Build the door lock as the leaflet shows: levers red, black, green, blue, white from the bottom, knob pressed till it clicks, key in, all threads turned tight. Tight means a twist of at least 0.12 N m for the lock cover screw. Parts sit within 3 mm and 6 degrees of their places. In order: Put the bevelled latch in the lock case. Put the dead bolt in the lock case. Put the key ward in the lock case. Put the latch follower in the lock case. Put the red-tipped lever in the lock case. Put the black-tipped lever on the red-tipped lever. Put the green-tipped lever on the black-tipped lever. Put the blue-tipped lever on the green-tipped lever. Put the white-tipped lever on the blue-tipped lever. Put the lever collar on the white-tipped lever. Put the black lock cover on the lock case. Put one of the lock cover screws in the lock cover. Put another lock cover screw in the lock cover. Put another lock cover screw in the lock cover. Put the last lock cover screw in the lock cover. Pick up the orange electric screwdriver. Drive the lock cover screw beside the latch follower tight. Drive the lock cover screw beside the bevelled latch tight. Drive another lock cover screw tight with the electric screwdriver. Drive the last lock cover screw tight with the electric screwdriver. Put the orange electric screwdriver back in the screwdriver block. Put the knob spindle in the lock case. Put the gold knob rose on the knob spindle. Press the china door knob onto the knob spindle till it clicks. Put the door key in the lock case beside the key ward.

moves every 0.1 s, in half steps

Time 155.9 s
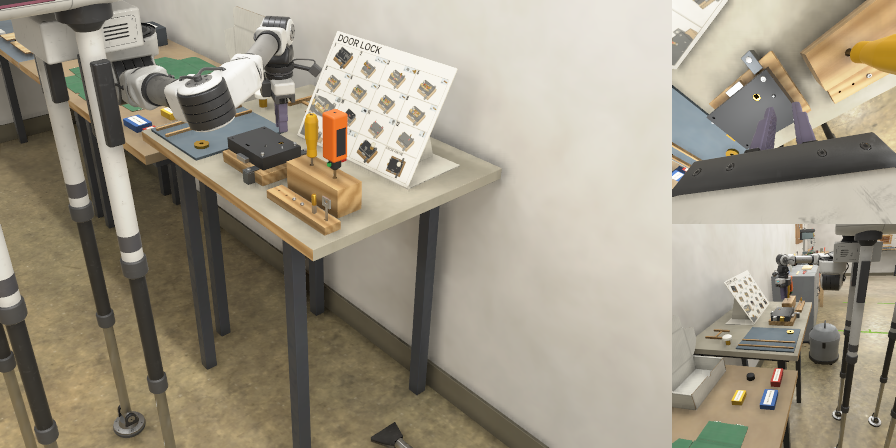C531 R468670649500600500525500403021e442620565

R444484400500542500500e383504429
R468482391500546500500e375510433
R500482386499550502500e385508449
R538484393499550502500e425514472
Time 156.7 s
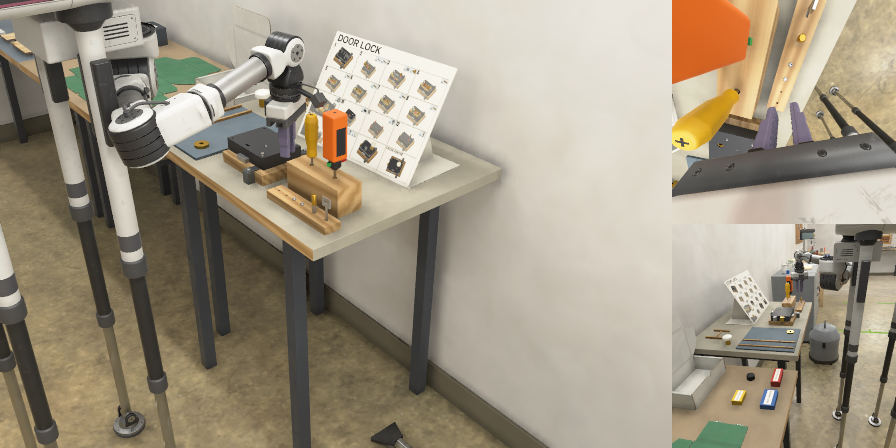C531 R477670610499600501465500406019e413631549

R524578478498506499500e500588503
R511584493e506622512
R504582501e502618517
R502562501e498584516
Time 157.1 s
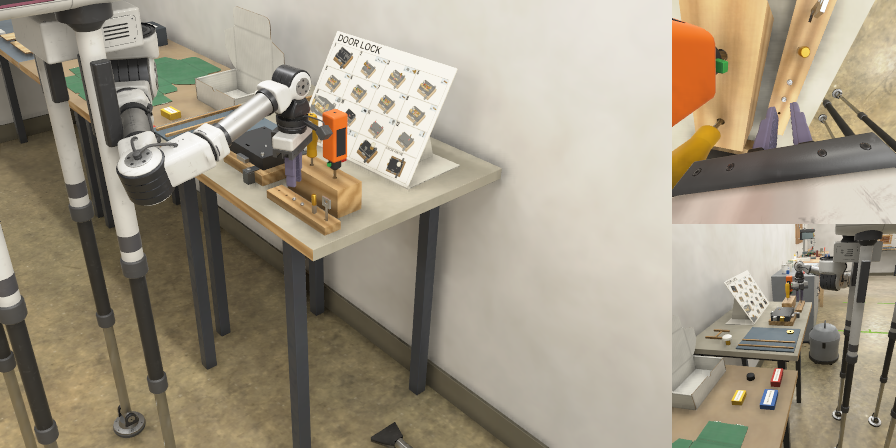C531 R479687608500600500464500407019e413651551

R500536500e497554513
R499516502
hold
R502500501
hold
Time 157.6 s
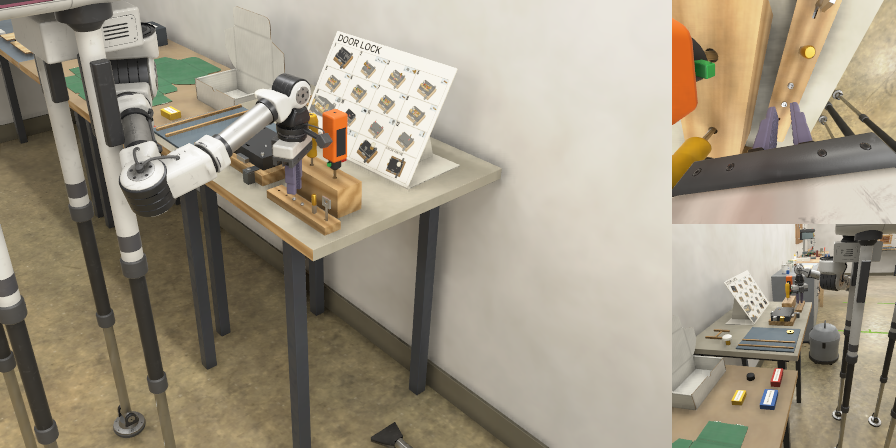C531 R479690608500600500464500407019e412658553

hold
R500500500
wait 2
R500514500e497530508
R498528499e493554515
R499530502e492554517
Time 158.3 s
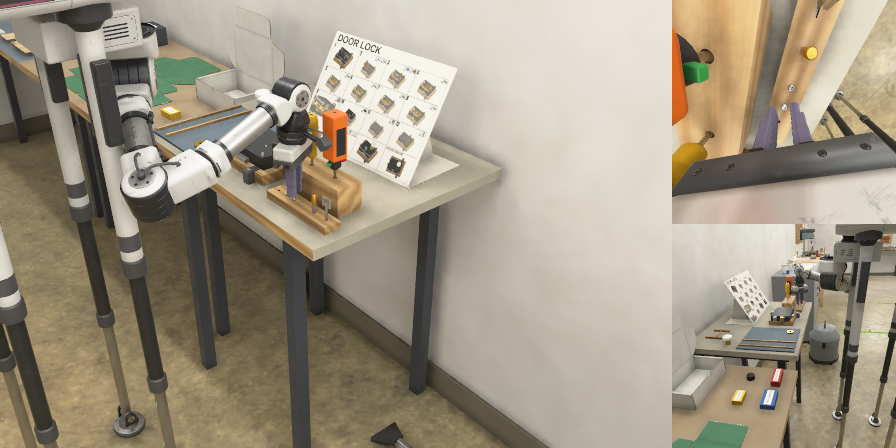C531 R478692608500600500464500407019e412663555

R500522500e493538512
R500512500
hold
hold
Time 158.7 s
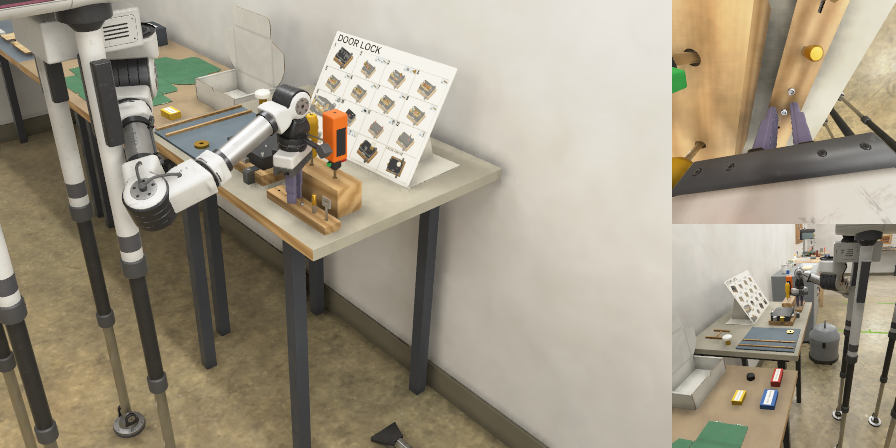C531 R478696608500600500464500407019e411668556

R500500500501500498482
hold
hold
hold
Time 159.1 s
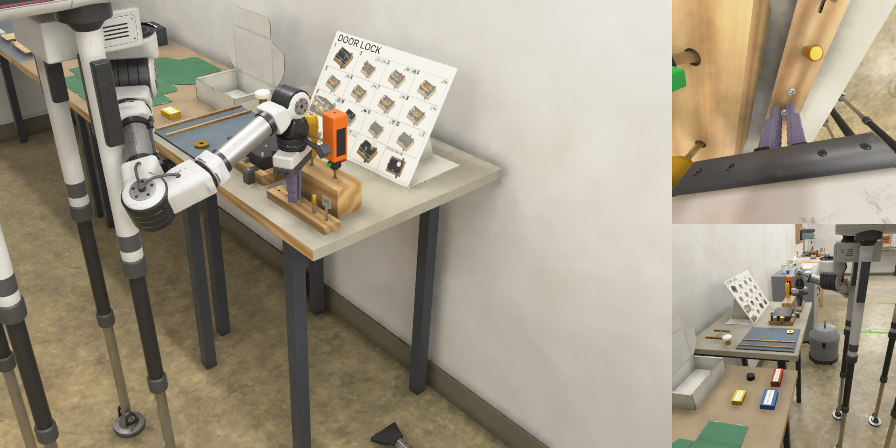C531 R478696608500600500464500407008e411668556

hold
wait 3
R500482500e505474491
R498462499e508444481
R498428499e511400470
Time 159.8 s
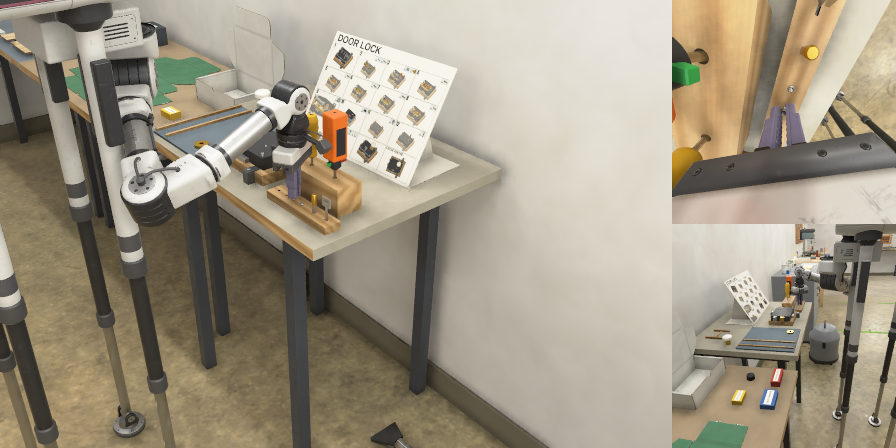C531 R478692608500600500464500407008e411663554

R500402500e512360469
R499380504499500502500e510340475
R496378512
R487398543502486501500e511358506
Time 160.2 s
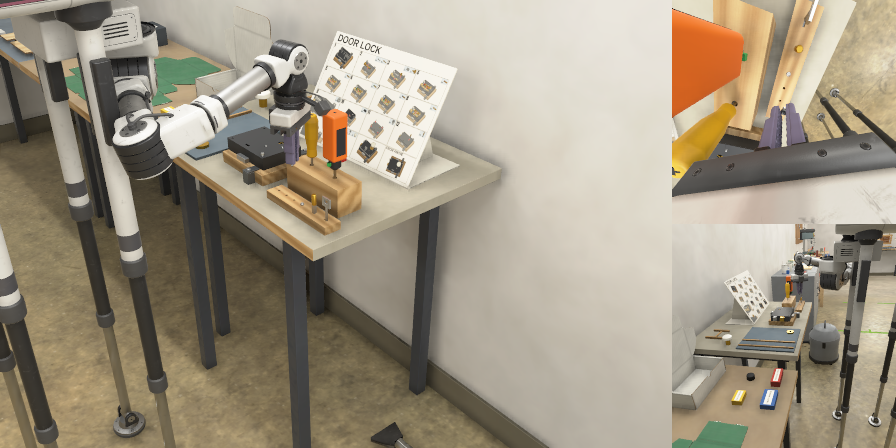C531 R478669609500600499464499407008e414634550

R477430578502470501500e514350518
R469470605500458500500e535390530
R465504620502452501500e564458532
R465522623502452501500
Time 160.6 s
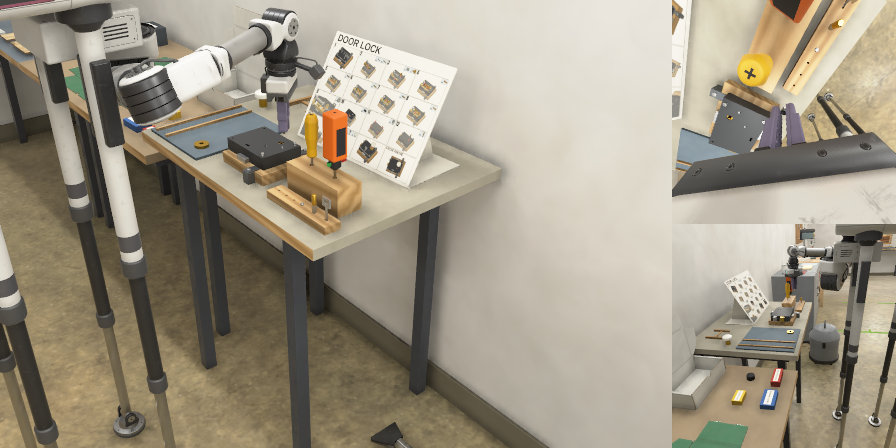C531 R472660629500600499490499400008e422612555

R465524623502452501500
R464524624502452501500
R462524623502452501500
R465524623501452498500
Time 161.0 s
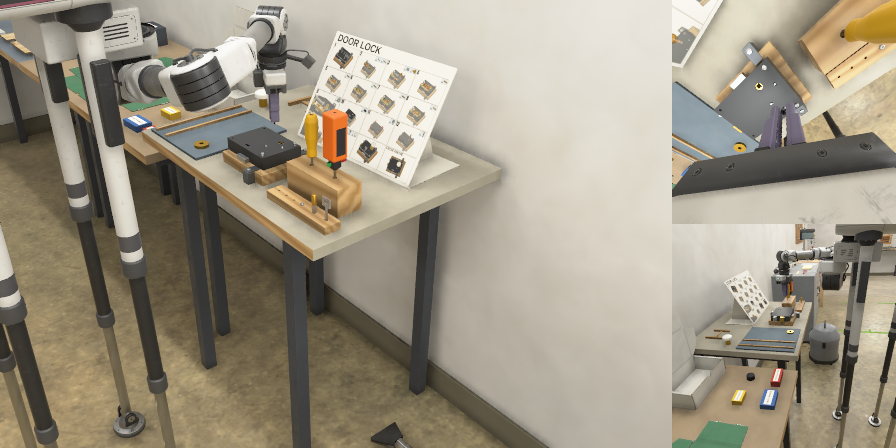C531 R465665655500600499525500403008e443611568

R466524621501452498500
R465528620502454501500
R468536612502456501500
R476550583503468500500
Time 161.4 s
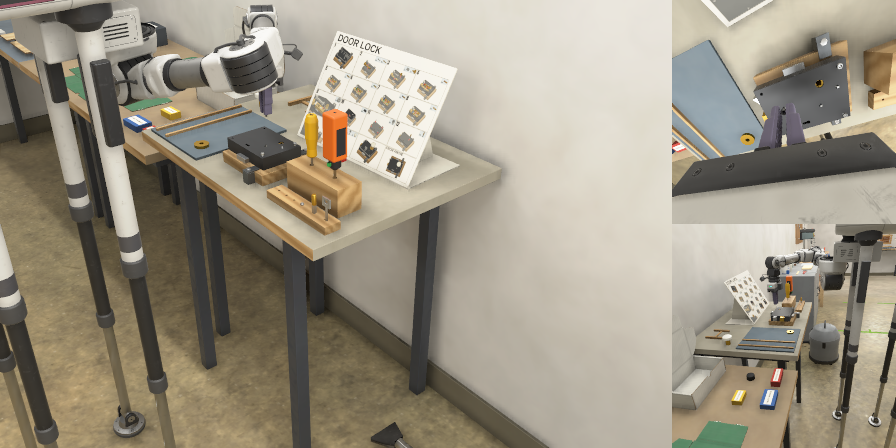C531 R458671680500600499555500417008e462611590

R487556549501482498500
R494546521501492498500
R498530506e509524505
R500516500e504520495
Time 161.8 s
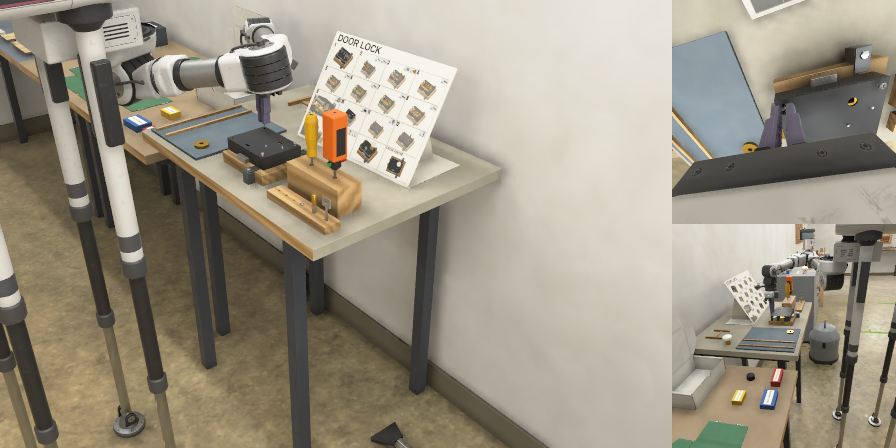C531 R456681687501600500563500422008e467615597

Re501508496
hold
hold
hold
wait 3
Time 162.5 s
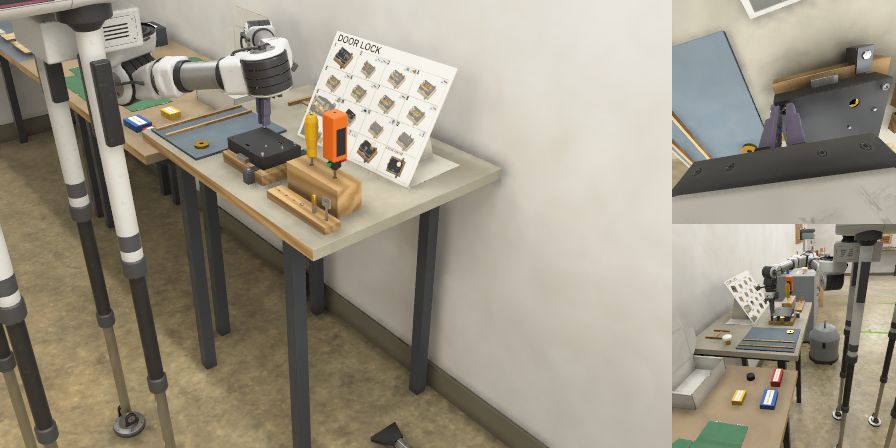C531 R456681687501600500563500422008e468616597

R500502503
R500504503499500502500
R500508503
R500508500
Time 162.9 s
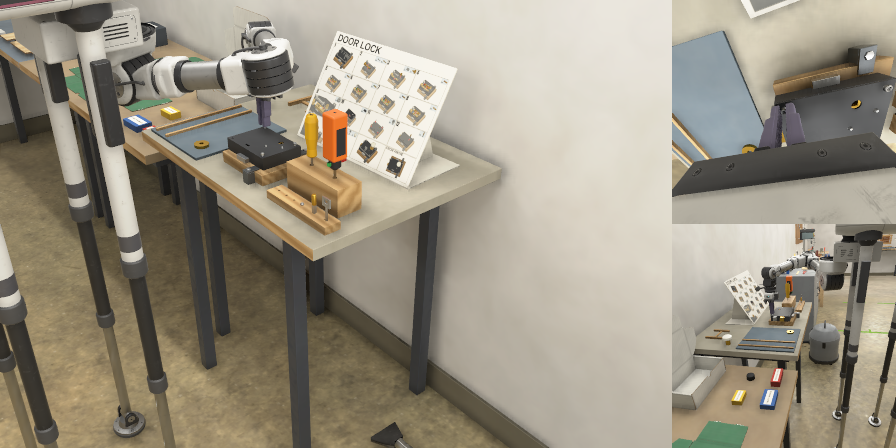C531 R456683687500600499563500422008e468617598

R500506500
R500506500
R500506500
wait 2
R499504502
